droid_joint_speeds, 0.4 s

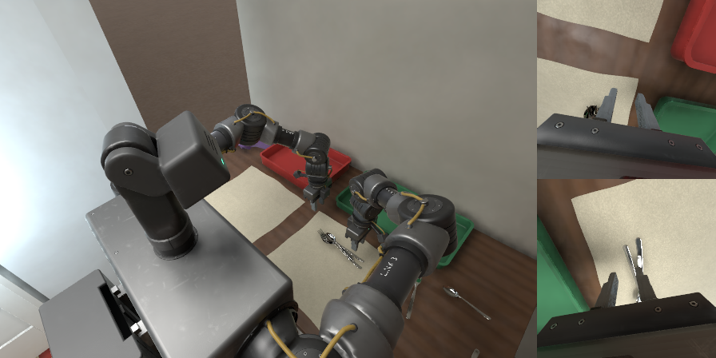R joints 86 1 -114 70 -66 4 70, 559 -54 891, 0 -1 -100, -100 -1 0, 31. L joints 87 14 -113 72 -65 1 61, 598 158 898, 5 0 -100, 100 1 5, 33. Torso joints 823. Base. Camera 8 -310 1755, 45 58 -68, 73 -67 -9

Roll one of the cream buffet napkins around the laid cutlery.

[-0.03, 0.11, -0.10, -0.27, 0.09, 0.13, -0.35, 0.69, -0.09, -0.28, -0.04, -0.41, -0.03, 0.16, -0.09, 0.70, 0.000, 0.000, 0.000, 0.000]
